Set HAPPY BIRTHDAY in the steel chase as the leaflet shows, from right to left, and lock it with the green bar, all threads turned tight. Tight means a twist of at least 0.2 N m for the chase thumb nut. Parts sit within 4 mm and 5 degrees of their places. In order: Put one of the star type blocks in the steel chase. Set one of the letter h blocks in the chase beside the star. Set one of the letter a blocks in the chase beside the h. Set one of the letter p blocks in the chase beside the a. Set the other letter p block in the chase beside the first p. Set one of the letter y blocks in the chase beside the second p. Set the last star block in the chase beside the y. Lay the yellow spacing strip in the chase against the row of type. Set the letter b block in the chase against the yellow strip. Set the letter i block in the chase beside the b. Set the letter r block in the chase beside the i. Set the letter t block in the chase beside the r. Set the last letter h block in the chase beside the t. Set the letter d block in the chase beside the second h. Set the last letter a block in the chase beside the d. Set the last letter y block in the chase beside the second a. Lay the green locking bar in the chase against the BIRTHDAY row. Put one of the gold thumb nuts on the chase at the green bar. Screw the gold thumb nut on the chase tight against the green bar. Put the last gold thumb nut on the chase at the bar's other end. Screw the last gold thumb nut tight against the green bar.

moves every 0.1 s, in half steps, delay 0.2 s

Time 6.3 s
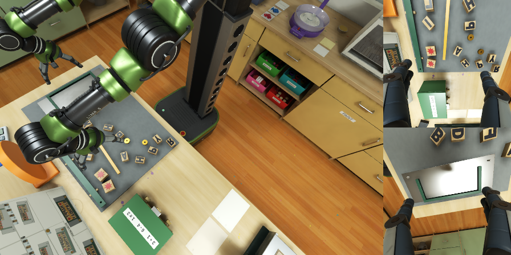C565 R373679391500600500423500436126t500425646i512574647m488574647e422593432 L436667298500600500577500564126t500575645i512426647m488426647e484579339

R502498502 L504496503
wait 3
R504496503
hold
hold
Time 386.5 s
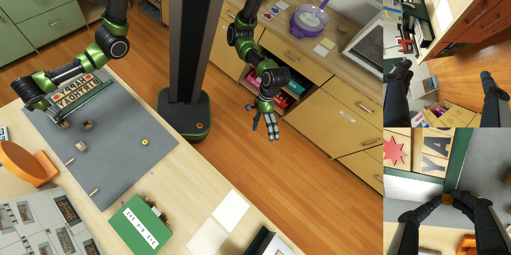C565 R358711353510599495591489461017t500481645i512515647m488516646e433643405 L593676329516562423489579561126t500575645i512426647m488426647e570650443

R500498502500512502500m500489496
R502498502500520502500
R502498502500530500500
R502498504500536500500t500515494i500488495m500488496
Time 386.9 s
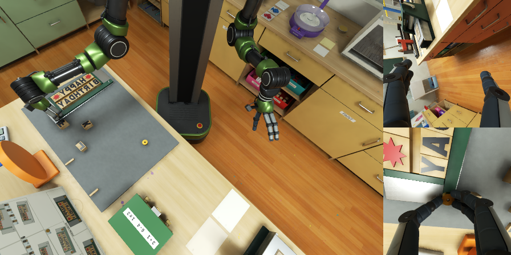C565 R358711353510599495590489457015t500483644i512515647m488515646e433643405 L593676329516562423489579561126t500575645i512426647m488426647e570650443

R502498504500538500500t500517493i500487494m500487495
R502498502500538500500t500519492i500485494m500485494
R500498502500538500500t500520491i500485494m500483493
R500498502500536500500i500486494
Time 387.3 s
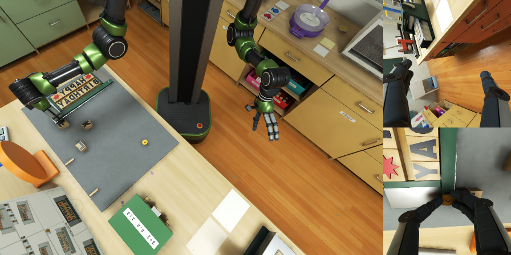C565 R358711354509599493579489440014t500484644i512514646m488516646e432642403 L593676329516562423489579561126t500575645i512426647m488426647e570650443

R500498500500526500500
hold
hold
hold
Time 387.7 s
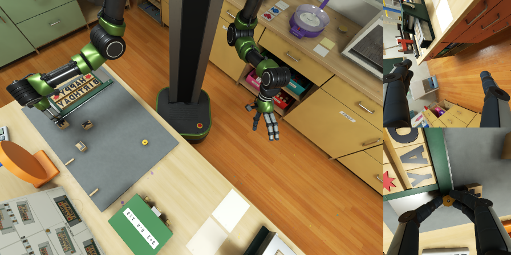C565 R358711354507599492567489427014t500484644i512513645m488517647e430641402 L593676329516562423489579561126t500575645i512426647m488426647e570650443

R500498502500500500500i500489495m500480492
hold
hold
hold
R500498502
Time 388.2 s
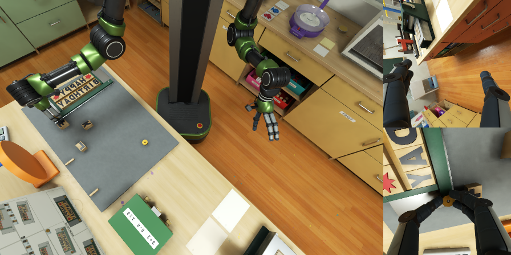C565 R358711354507599492566489426014t500484644i512512645m488517647e430641402 L593676329516562423489579561126t500575645i512426647m488426647e570650443

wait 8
R500498500t500511496i500494498m500488496
R498498498t500501500i500499500m500499500
Rt500499500i500501500m500501500
R498496498498498500500t500497500i500502500m500502500
R498492498498490500500t500497500i500503500m500503500
R498488498498480500500t500497500
R498488498500462502500i500503500
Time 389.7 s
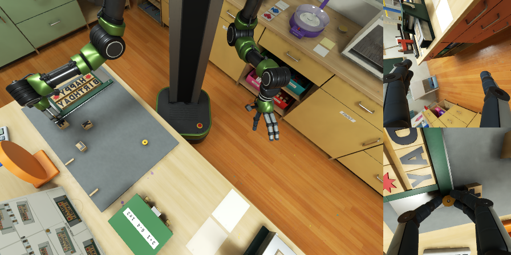C565 R358711354508599492567489426018t500482645i512514646m488520647e430641402 L593676329516562423489579561126t500575645i512426647m488426647e570650443

R500490500500444502500t500500499i500501499
R502494500500426500500t500501500i500503500
R502496500500414500500t500499500i500503500
R500500500500416500500t500498501i500504501m500500499
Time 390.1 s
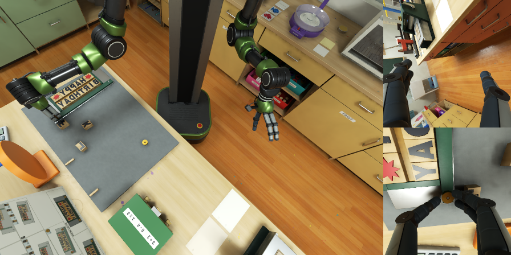C565 R358710353509599493580489441023t500479644i512517646m488522647e432642403 L593676329516562423489579561126t500575645i512426647m488426647e570650443

R500504500500424502500
R500504500498442502500
R502506502498458502500
R502504502500476500500t500499500
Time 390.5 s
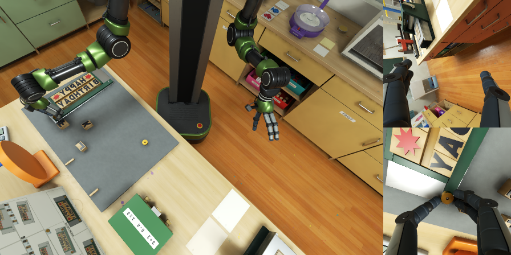C565 R358710353511599499598489485026t500478645i512521646m488522647e434644407 L593676329516562423489579561126t500575645i512426647m488426647e570650443

hold
hold
Ri500501500
hold
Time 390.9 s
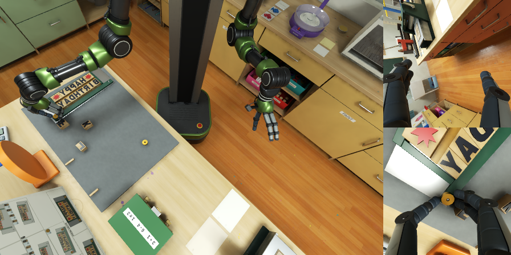C565 R358711353511599501599489505027t500477645i512521646m488522646e435645408 L593676329516562423489579561126t500575645i512426647m488426647e570650443

Rt500503500i500496500m500496500
R502500502t500504500
Rt500504500i500495500m500496500
R502502502498502500500t500504500i500495500m500496500
Rt500504500i500499500m500496500
Rt500499500i500501500m500496500
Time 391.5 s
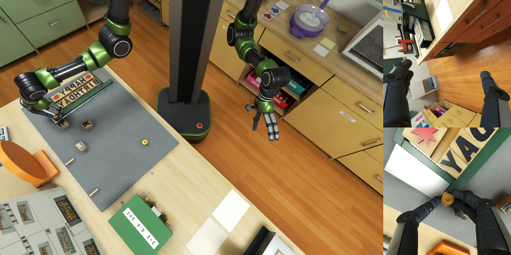C565 R358711353511599501599489505021t500480645i512518646m488518646e435645408 L593676329516562423489579561126t500575645i512426647m488426647e570650443

R500498502500502500500t500504499i500496499m500498499
Rt500512495i500489496m500492496
R500498502500504500500t500516493i500486495m500489495
R500498502500512500500t500515494m500489496
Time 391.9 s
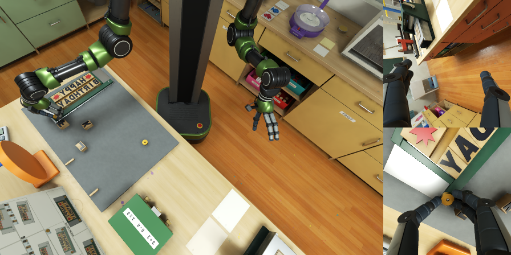C565 R358711353511599500599489503018t500481645i512517647m488516647e436645408 L593676329516562423489579561126t500575645i512426647m488426647e570650443

R502498502500522500500t500515494m500489496
R502498504500530500500t500516493i500486495m500488496
R502498502500534500500t500515494i500488496
R500498502500536500500t500517493i500486495m500486495
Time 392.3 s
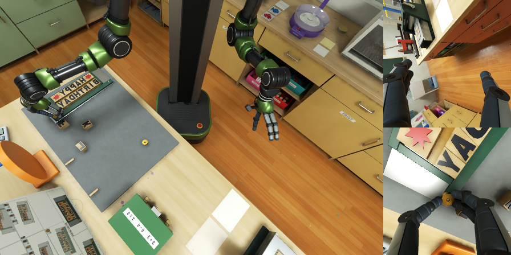C565 R358711353511599499599489495016t500483645i512516646m488516646e435644408 L593676329516562423489579561126t500575645i512426647m488426647e570650443

R500498502500538500500t500519491i500485494m500484493
R500498502500538500500t500520491i500485494m500483493
R500498500500536500500m500482492
R500498500500526500500m500481492
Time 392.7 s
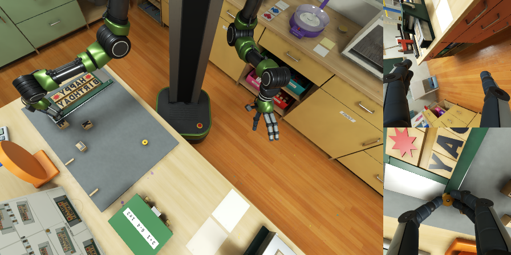C565 R358711354511599497596489474015t500484644i512514646m488517646e434644406 L593676329516562423489579561126t500575645i512426647m488426647e570650443

hold
hold
hold
R500498502
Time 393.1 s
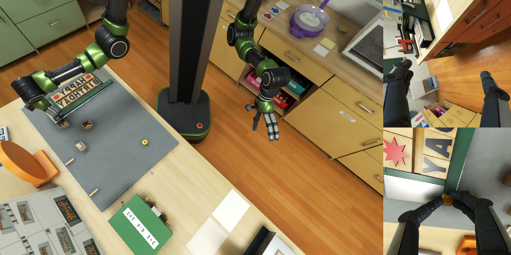C565 R358711354510599496592489461014t500484644i512513645m488517646e433643405 L593676329516562423489579561126t500575645i512426647m488426647e570650443

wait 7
Rt500517493i500489496
R500498500t500508497i500495498m500490497
R500498498t500499500i500501500m500500501
Rt500498500i500502500m500501500
R500498498498498502500t500497500i500502500m500502500
R500498500500488502500i500502500m500503499
R502496500500480500500
R502496500500482500500
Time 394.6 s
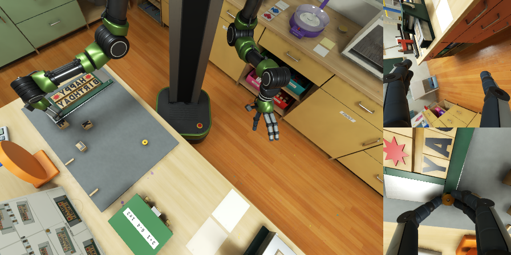C565 R358711353510599495592489461019t500481644i512516646m488519647e433643405 L593676329516562423489579561126t500575645i512426647m488426647e570650443

hold
Rt500501500
hold
R500498502
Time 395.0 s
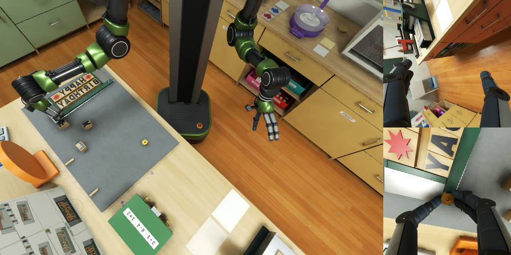C565 R358711353510599496595489470022t500480644i512517646m488522646e434643406 L593676329516562423489579561126t500575645i512426647m488426647e570650443

Rt500501501i500497500m500496500
R500500502t500497501
Ri500501500m500496500
Rm500496500
Rm500496500
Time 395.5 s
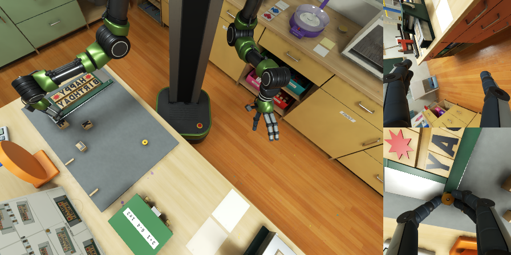C565 R358711353510599496595489470021t500480645i512517646m488519646e434643406 L593676329516562423489579561126t500575645i512426647m488426647e570650443

R500500502500502500500t500503499i500497499m500498499
Rt500512496i500491497m500492497
Rt500519492i500485494m500486494
R500498502500504500500t500518492i500484494m500484494
R500496502500512500500t500512496i500488496m500489496
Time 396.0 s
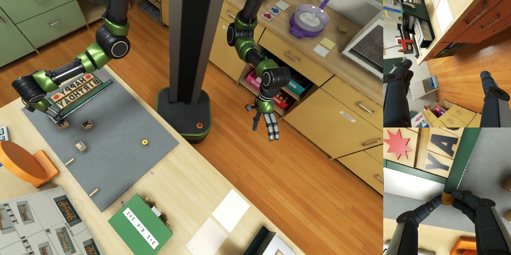C565 R358711353511599496595489470017t500482644i512516646m488516646e434643406 L593676329516562423489579561126t500575645i512426647m488426647e570650443

R502496502500520500500t500512496i500487496m500488496
R502496504500530500500t500514494i500486495m500487495
R502498504500534500500t500513495i500487496m500488496
R501498504500538500500t500512495i500489496m500490496
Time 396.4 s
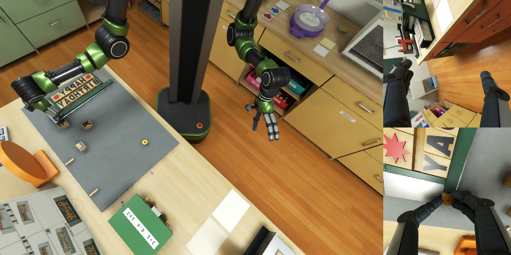C565 R358711353510599496593489464015t500483644i512515645m488515646e433643405 L593676329516562423489579561126t500575645i512426647m488426647e570650443

R500498502500538500500t500514495i500488496m500488496
R500498502500538500500t500516494i500487495m500486495
R500498502500536500500t500516493i500486494m500484494
R500498500500526500500
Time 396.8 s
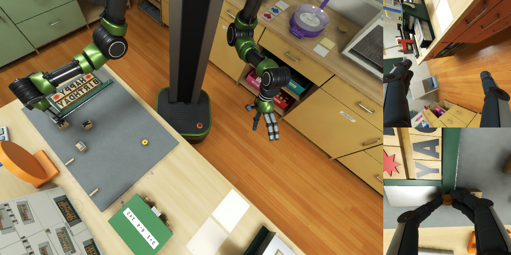C565 R358711354509599493581489443014t500484643i512514645m488516646e432642404 L593676329516562423489579561126t500575645i512426647m488426647e570650443

R500500500m500483493
hold
hold
R500498502500500500500
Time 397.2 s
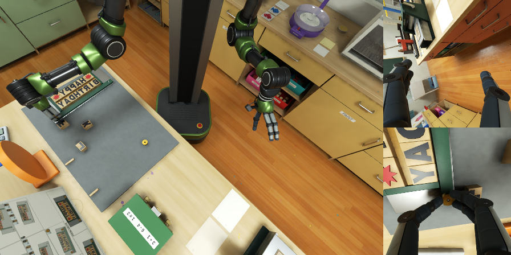C565 R358711354508599492573489433014t500484643i512513645m488516646e431641402 L593676329516562423489579561126t500575645i512426647m488426647e570650443

hold
hold
hold
R500498502500500500500
hold
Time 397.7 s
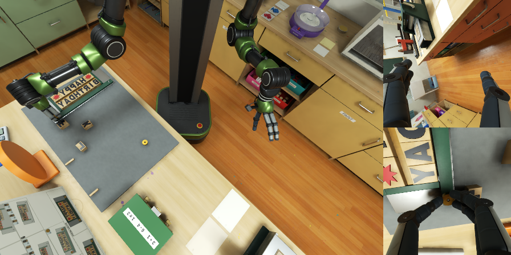C565 R358711354509599492574488433014t500484643i512513645m488516646e431641402 L593676329516562423489579561126t500575645i512426647m488426647e570650443

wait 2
Rt500515494i500488495
R502500500t500507497i500494498m500492497
R502500498498504502500t500499500i500501500m500501500
Rt500498500i500502500m500502500
Rt500498500i500503500m500503500
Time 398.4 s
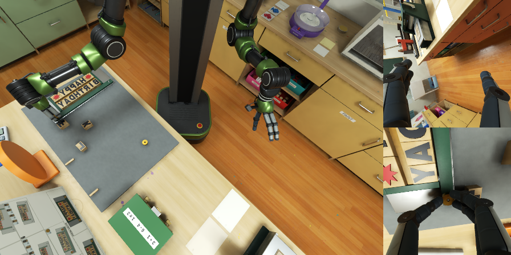C565 R358711354509599492574488434015t500483643i512513645m488517646e431641402 L593676329516562423489579561126t500575645i512426647m488426647e570650443

R500494500t500498500i500504500m500503500
R500486500500502500500t500498500
R500472500
R502464502t500500501i500504500m500502500
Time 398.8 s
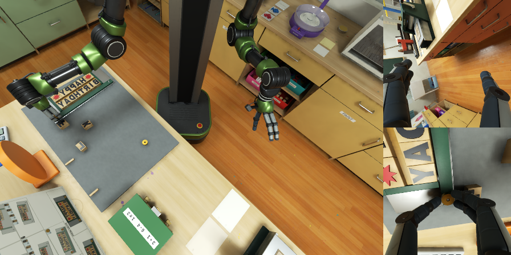C565 R358711354508599492573489433021t500480644i512517645m488520646e431641403 L593676329516562423489579561126t500575645i512426647m488426647e570650443

R502472504t500499501i500504501
R502484504t500498501i500504501
Rt500497501m500501500
hold
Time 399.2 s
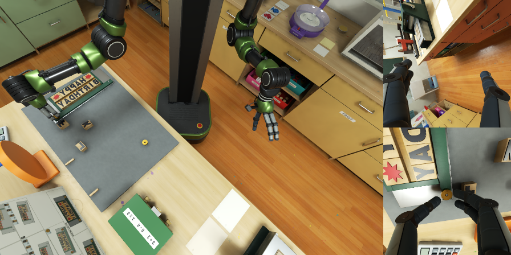C565 R358706353508599492573489432025t500479644i512520646m488522646e431642403 L593676329516562423489579561126t500575645i512426647m488426647e570650443

hold
R520490495500502500500t500497500i500503500m500503500
R541484489502504502500
R572484481504506503500m500502500
R596488476507506507500
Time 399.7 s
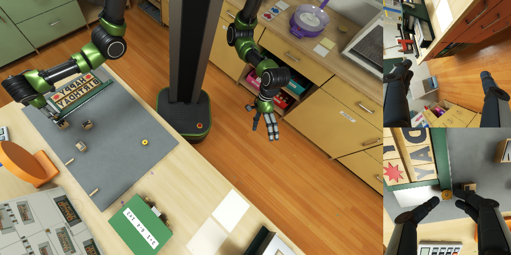C565 R358705353508599492572488432030t500476645i512522646m488523647e431642403 L593676329516562423489579561126t500575645i512426647m488426647e570650443

R613494470509508509500
R621496467509510509500
R624498464509510507500
R625500466507510505500
